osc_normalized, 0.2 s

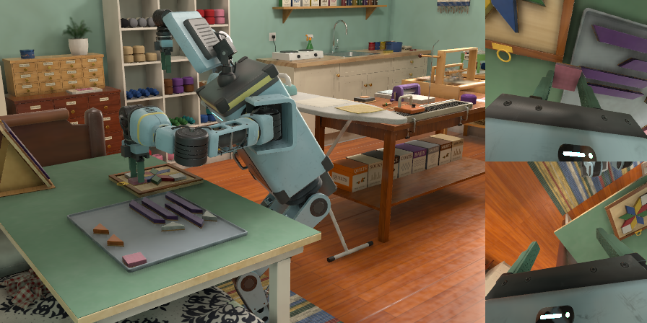R 293 -403 1196, 0 0 -100, 0 100 0, 110. L 495 153 903, 0 1 -100, -32 95 1, 47. Base. Camera 646 1889 1455, -28 -92 -28, -96 29 -1

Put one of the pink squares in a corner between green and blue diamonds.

[0.000, 0.000, 0.000, 0.000, 0.000, 0.000, -1.00, -0.128, -0.301, -0.026, -0.009, -0.004, 0.011, 0.20, 0.000, 0.000, 0.000]
